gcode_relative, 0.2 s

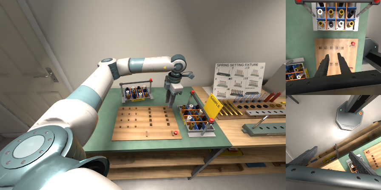R 444 -276 329, 0 0 -100, 0 100 0, 128. L 597 205 150, 0 1 -100, -68 -73 -1, 34. Base. Head 37 39. Camera 124 51 601, 62 47 -63, 60 -80 0

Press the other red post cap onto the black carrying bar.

T2 G91 G1 X-22.3 Y-31.2 Z-25.1
